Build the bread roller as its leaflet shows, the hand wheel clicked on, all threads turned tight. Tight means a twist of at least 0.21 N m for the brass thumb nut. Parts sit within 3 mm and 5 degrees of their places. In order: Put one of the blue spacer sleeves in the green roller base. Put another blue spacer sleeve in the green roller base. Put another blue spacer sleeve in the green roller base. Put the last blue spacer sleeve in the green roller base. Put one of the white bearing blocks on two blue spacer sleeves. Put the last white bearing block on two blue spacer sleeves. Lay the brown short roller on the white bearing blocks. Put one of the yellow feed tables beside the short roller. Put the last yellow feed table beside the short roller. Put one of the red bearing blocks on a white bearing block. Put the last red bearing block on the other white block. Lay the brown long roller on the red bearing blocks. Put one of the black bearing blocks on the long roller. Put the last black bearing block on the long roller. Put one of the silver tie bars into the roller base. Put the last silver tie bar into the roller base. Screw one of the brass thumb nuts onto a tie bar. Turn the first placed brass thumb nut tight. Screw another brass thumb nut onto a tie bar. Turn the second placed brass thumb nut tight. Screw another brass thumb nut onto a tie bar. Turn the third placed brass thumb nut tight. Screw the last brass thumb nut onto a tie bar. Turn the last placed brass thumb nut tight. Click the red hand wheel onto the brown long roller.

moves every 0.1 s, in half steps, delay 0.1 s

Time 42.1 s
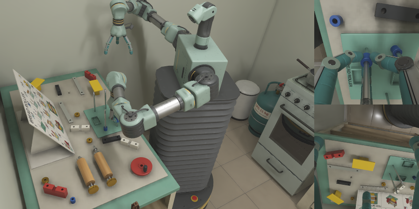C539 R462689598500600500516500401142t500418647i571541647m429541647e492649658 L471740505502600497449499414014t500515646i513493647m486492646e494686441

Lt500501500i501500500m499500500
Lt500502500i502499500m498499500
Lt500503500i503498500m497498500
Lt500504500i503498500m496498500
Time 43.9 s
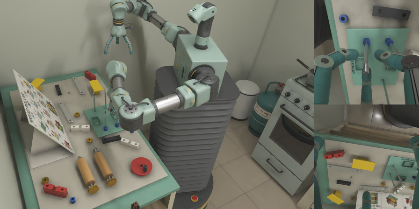C539 R462689598500600500516500401142t500418647i571541647m429541647e492649658 L470721504501600497449498414032t500524647i521488647m479488647e492670439

L474446403498512504500
L468472380497516505500
L465482372497516505500
L465486372497516505500
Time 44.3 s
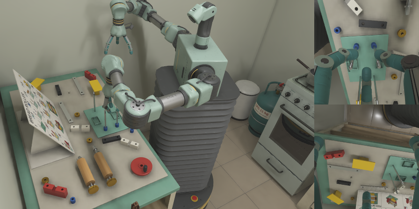C539 R462689598500600500516500401142t500418647i571541647m429541647e492649658 L465711487499600496442496418032t500524647i521488647m479488647e501662427

L464486373497516505500
L464488373497516505500
L464490373497516505500
L465496372495518504500
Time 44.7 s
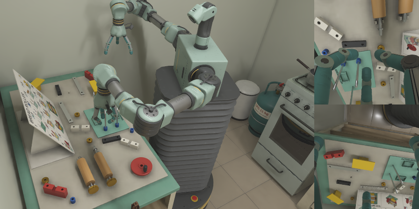C539 R462689598500600500516500401142t500418647i571541647m429541647e492649658 L458709464496600495435494425032t500524647i521488647m479488647e512659416

L465500372495518506500
L466508374495518506500
L465516376496516507500
L466528379495516506500
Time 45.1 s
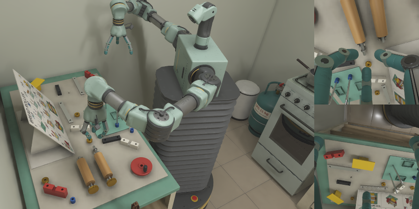C539 R462689598500600500516500401142t500418647i571541647m429541647e492649658 L451710441492599494427490432032t500524647i521488647m479488647e519658411

L468538380495516506500
L469550385495518504500
L470558388495516504500
L470562392495516506500
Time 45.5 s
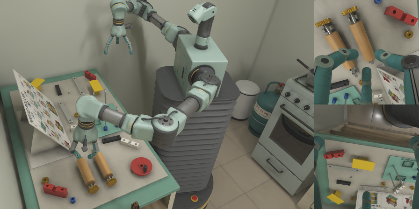C539 R462689598500600500516500401142t500418647i571541647m429541647e492649658 L445718420489599493421487440032t500524647i521488647m479488647e521663409

L469564394495516506500
L473566400495516506500
L475568413495514504500
L485564443
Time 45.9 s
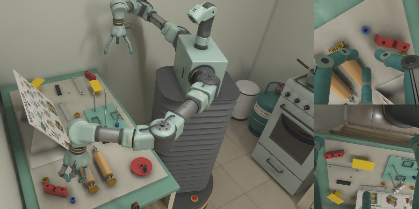C539 R462689598500600500516500401142t500418647i571541647m429541647e492649658 L440730401485599491416483449032t500524647i521488647m479488647e519669411

L493554474496504503500
L501532494
hold
hold
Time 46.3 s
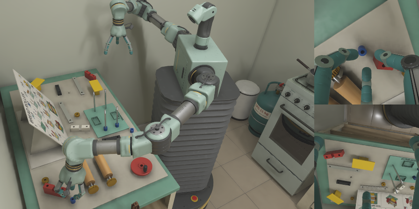C539 R462689598500600500516500401142t500418647i571541647m429541647e492649658 L438739395484598490414481452032t500524647i521488647m479488647e517673412

hold
hold
hold
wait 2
L503496504
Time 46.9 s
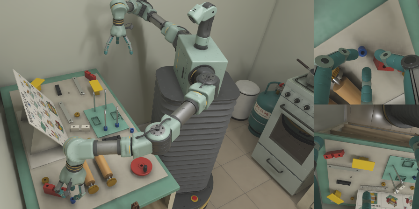C539 R462689598500600500516500401142t500418647i571541647m429541647e492649658 L438739395484598490415481452032t500524647i521488647m479488647e517673412

hold
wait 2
L503512504502500501500
L504530505
L506548505
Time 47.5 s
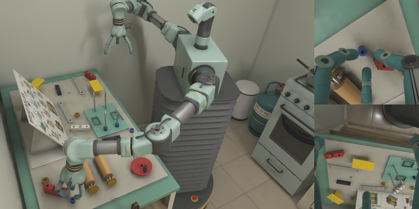C539 R462689598500600500516500401142t500418647i571541647m429541647e492649658 L438741395483598491415481451032t500524647i521488647m479488647e517675412

L506552505
L504546505
L503536504
hold
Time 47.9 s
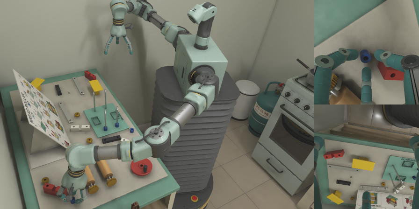C539 R462689598500600500516500401142t500418647i571541647m429541647e492649658 L438750396484598491415481451032t500524647i521488647m479488647e517679413

L504506502
hold
hold
hold
Lt500496500i496503500m504503500
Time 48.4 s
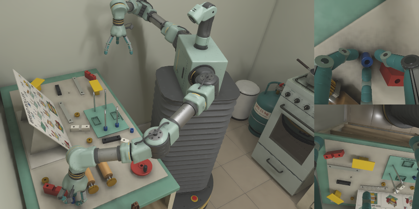C539 R462689598500600500516500401142t500418647i571541647m429541647e492649658 L438752396483598491415481451031t500523647i521488647m479488647e517680413

Lt500495500i495503500m505503500
Lt500495500i495503500m505503500
Lt500495500i495503500m505503500
Lt500495500i495503500m505503500
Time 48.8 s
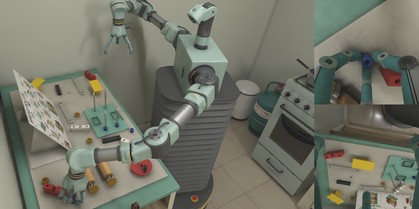C539 R462689598500600500516500401142t500418647i571541647m429541647e492649658 L438752396483598491415481451018t500517647i515491647m485492647e517680413

Lt500495500i495503500m506503500
Lt500497499i496502498m504502498
Lt500493496i490506494m510506494
Lt500488493i484509489m516509489
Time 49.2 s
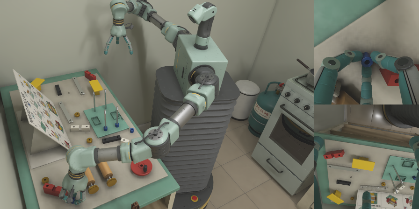C539 R462689598500600500516500401142t500418647i571541647m429541647e492649658 L438752396483598491415481451014t500516647i513492647m487493647e517680413

Lt500487493i483510489m517510489
Li484509490m516509490
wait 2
L502474501i485510491m515510491
L502452505500502500500
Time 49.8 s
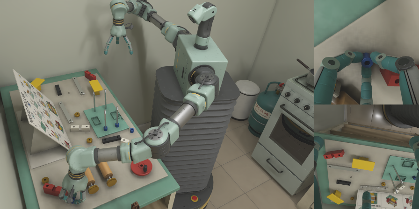C539 R462689598500600500516500401142t500418647i571541647m429541647e492649658 L438752396483598491415481451013t500515646i513492646m488493646e517680413

L501434528500514500500
L503432560500528500500
L502436591500542500500
L503442612498550499500
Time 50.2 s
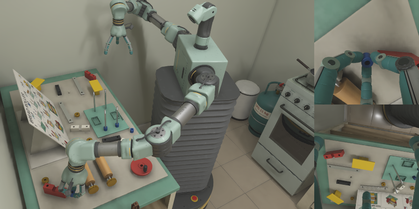C539 R462689598500600500516500401142t500418647i571541647m429541647e492649658 L438740405482598493409481464013t500515646i513493646m488493646e519674410

L502446623498556499500
L502448627500558500500
L502450627500558500500
L502452627500556500500
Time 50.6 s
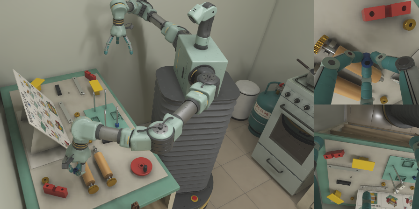C539 R462689598500600500516500401142t500418647i571541647m429541647e492649658 L438731427481598499402481498013t500515646i513493646m488493646e518669411

L502456627498556499500
L502458627498556499500
L501462629499558497500
L501466629501558498500
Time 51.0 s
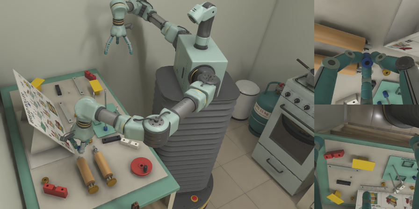C539 R462689598500600500516500401142t500418647i571541647m429541647e492649658 L438724447481598503406481528013t500515646i513493646m488493646e512664416

L502470632501558498500
L502472632501556498500
L502474632498556499500
L500474631498556499500
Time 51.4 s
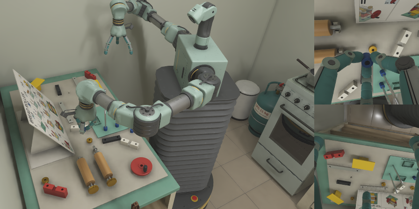C539 R462689598500600500516500401142t500418647i571541647m429541647e492649658 L437719474485598509424483563013t500515646i513493646m488493646e502661425

L502474632498558499500
L502474632501558498500e442490585
L503474630501556498500i486510491m514511491
L501474629501556498500
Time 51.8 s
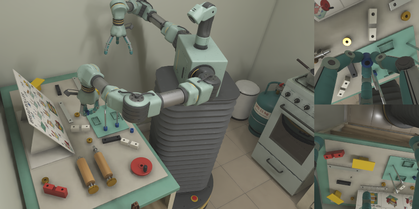C539 R462689598500600500516500401142t500418647i571541647m429541647e492649658 L437715495490599513448484584013t500515646i513493646m488493646e492658439

L501472629500556500500
L501470629498556499500
L503470625498556499500
L501476615498552499500
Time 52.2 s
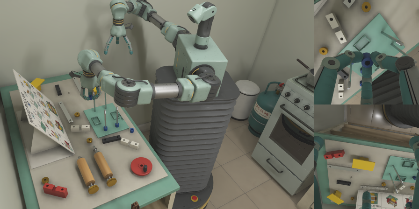C539 R462689598500600500516500401142t500418647i571541647m429541647e492649658 L437710518496599514479485597013t500515646i513493646m487493646e485653459

L503498581500536500500
L503520542502520501500
L503524511
hold
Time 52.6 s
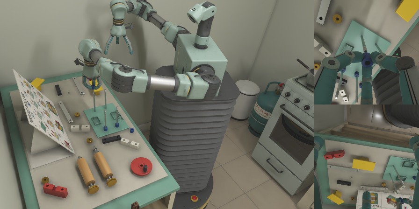C539 R462689598500600500516500401142t500418647i571541647m429541647e492649658 L437712532499599514501486599013t500515646i513493646m487493646e482654468

hold
L503498499
hold
hold
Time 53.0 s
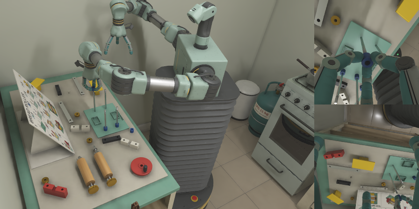C539 R462689598500600500516500401142t500418647i571541647m429541647e492649658 L437712532499599515501485599013t500515646i513493646m487493646e482654468

L504502497498500499500
L502506496499500497500
L502510496
L501510498
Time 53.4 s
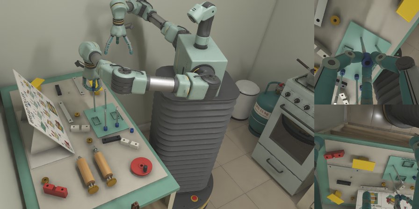C539 R462689598500600500516500401142t500418647i571541647m429541647e492649658 L437714532500599514500486599013t500515646i513493646m487493646e482655469

L503510499t500487493i487511491
L503510499
L504510497
L504512497
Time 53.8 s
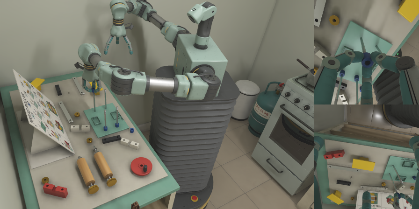C539 R462689598500600500516500401142t500418647i571541647m429541647e492649658 L437715532500599514500486599013t500516646i513494646m487494646e482656469

L504498497
hold
Li487509492m513509492
hold
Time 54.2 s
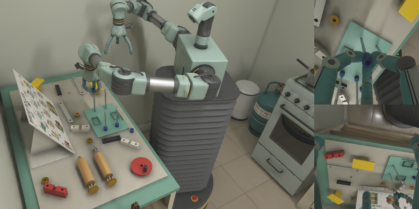C539 R462689598500600500516500401142t500418647i571541647m429541647e492649658 L437715532500599514500486599013t500516646i513494646m488494646e482656469

hold
hold
L504488497
L504482497
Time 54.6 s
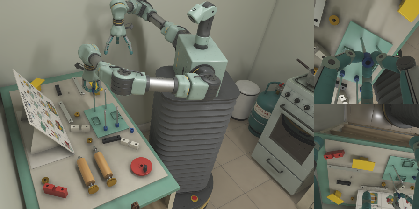C539 R462689598500600500516500401142t500418647i571541647m429541647e492649658 L437715532500599514500486599014t500516646i513494646m488494646e482656469

L503480499
hold
hold
hold
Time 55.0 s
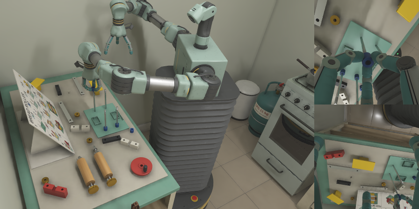C539 R462689598500600500516500401142t500418647i571541647m429541647e492649658 L437713532500599514500486599014t500516646i513494646m488494646e482654469

L504498497t500485493i487509493m512510492
hold
L505502496503500499500
L503506495505500498500
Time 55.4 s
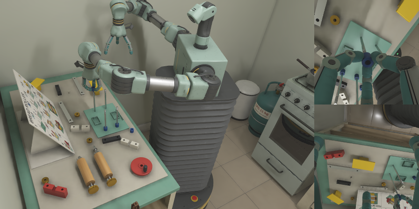C539 R462689598500600500516500401142t500418647i571541647m429541647e492649658 L437713532500599515500485599014t500516646i513494646m488494646e482655469

L503508495
L503508495504500500500
L504510497
L504510497
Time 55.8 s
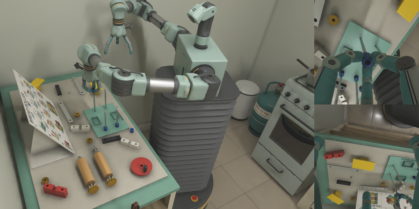C539 R462689598500600500516500401142t500418647i571541647m429541647e492649658 L437715532501598517500483598014t500516646i513494646m487494646e482657467

L503510499
L504510497
L504510497
L504510497
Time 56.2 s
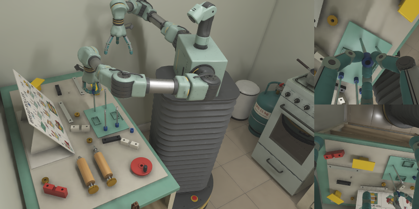C539 R462689598500600500516500401142t500418647i571541647m429541647e492649658 L437718532501598517500483598014t500516646i513494646m487494646e482658467

L503508499
L503508499
L503510499
L504510497
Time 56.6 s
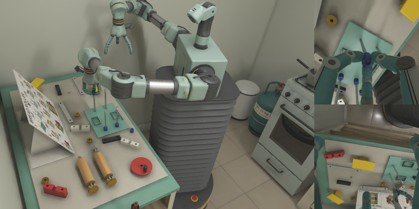C539 R462689598500600500516500401142t500418647i571541647m429541647e492649658 L437720532501598517500483598014t500516646i513494646m487494646e482659467

L504510497
L504508497
hold
L503502499
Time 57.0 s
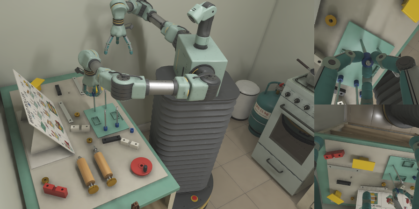C539 R462689598500600500516500401142t500418647i571541647m429541647e492649658 L437722532501598517500483598014t500516646i513494646m487494646e482661467

Li487510492m511511493
hold
hold
L504496497
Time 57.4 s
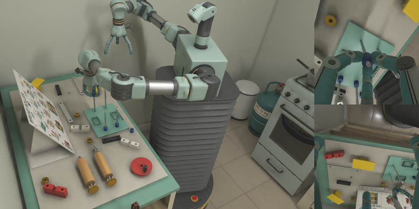C539 R462689598500600500516500401142t500418647i571541647m429541647e492649658 L437722532501598517500483598014t500516646i513494646m487494646e482661467

hold
L504508497
L503532499
L504556497
L503570499
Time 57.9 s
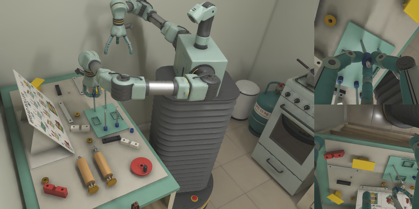C539 R462689598500600500516500401142t500418647i571541647m429541647e492649658 L437725532501598517500483598014t500516646i513494646m487494646e482664467

L504570497
L503564499
L504546497
Lt500485492m513510492
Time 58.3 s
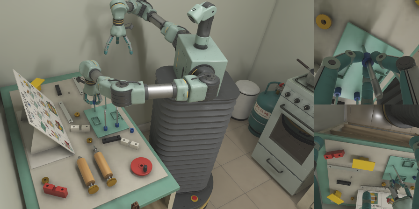C539 R462689598500600500516500401142t500418647i571541647m429541647e492649658 L437738532501598517500483598014t500516646i513494646m487494646e482672468

L504506497
hold
hold
hold
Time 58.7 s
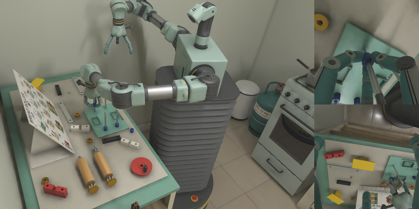C539 R462689598500600500516500401142t500418647i571541647m429541647e492649658 L437740532501598517500482598014t500516646i513494646m487494646e482672467

hold
L503498495
hold
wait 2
Lt500491496i493506496m507505496
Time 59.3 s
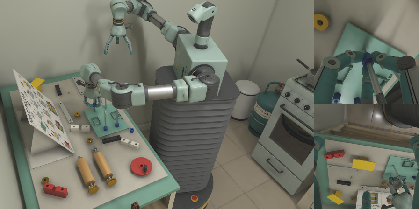C539 R462689598500600500516500401142t500418647i571541647m429541647e492649658 L437740532501598518500482598014t500516646i513494646m487494646e482672467

Lt500499500i499501500m501501500
Lt500501500i501499500m499499500
Lt500502500i502498500m498499500
L504496497t500503499i503498499m497498499
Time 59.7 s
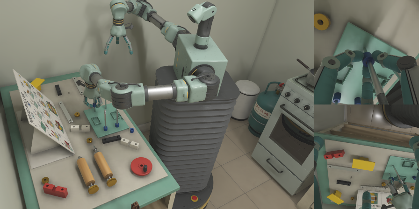C539 R462689598500600500516500401142t500418647i571541647m429541647e492649658 L437740531501598518500482598018t500519647i514493647m486494647e482672467

Lt500505499i506496500m493496500
Lt500506499i506496500m494496500
Lt500503500m496496500
Lt500500501
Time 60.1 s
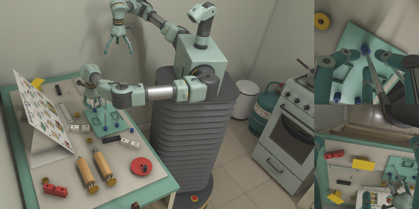C539 R462689598500600500516500401142t500418647i571541647m429541647e492649658 L437740531501598517500483598031t500525646i520489646m480490646e482672467

hold
Lt500499500i500499500
hold
L503488499
L503466499
L503440499
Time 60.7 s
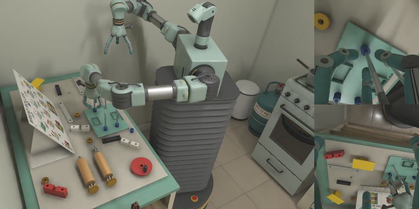C539 R462689598500600500516500401142t500418647i571541647m429541647e492649658 L437738531501598517500483598032t500524647i521488646m479488646e482671467

L504416497
L506402497
L511392492
L530400482499502502500
